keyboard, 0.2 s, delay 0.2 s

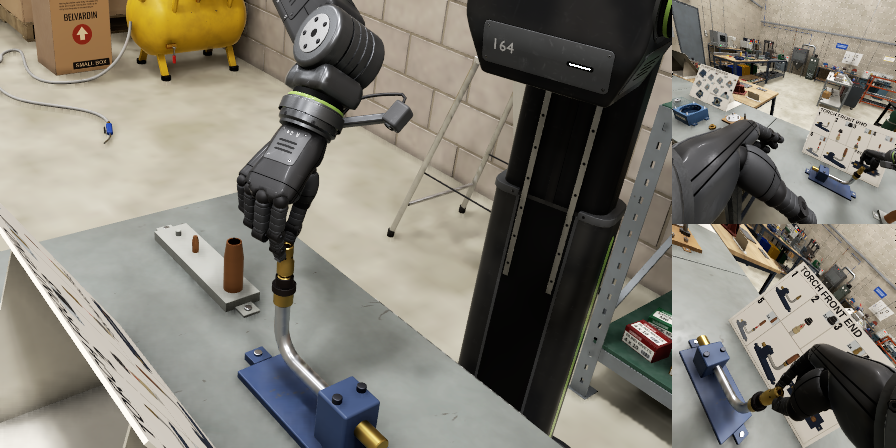R -17 393 638, 0 100 1, -52 1 -86, 2, tips 9 28 104, 15 48 105, 6 37 61, -8 34 54, -18 34 49. L 400 169 629, -75 63 18, 19 -6 98, 81, tips 13 10 103, 18 -89 104, 3 -89 105, -11 -90 102, -24 -88 86. Base. Camera 570, 4 49 87, 100 -9 0

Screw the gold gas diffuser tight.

R> z7 thumb -1 -8 1 index -2 8 1
